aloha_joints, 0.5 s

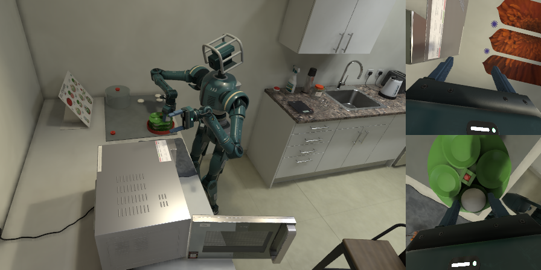R joints 82 45 -91 132 76 -97 148, 332 -165 1009, 7 -15 -99, -88 -48 1, 65. L joints 42 44 -12 125 23 -70 122, 560 291 1309, 100 -2 -9, 9 -2 100, 88. Torso joints 483. Base. Camera 1120 1242 2056, -51 -63 -59, -82 56 11
[0.733, 0.765, -0.209, 2.181, 0.400, -1.227, 2.128, 0.80, 1.425, 0.777, -1.590, 2.297, 1.332, -1.699, 2.583, 0.59, 0.483, 0.000, 0.000, 0.000]

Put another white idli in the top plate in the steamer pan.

[0.725, 0.764, -0.210, 2.185, 0.393, -1.224, 2.130, 0.80, 1.505, 0.963, -1.520, 2.367, 1.454, -1.739, 2.537, 0.60, 0.486, 0.000, 0.000, 0.000]
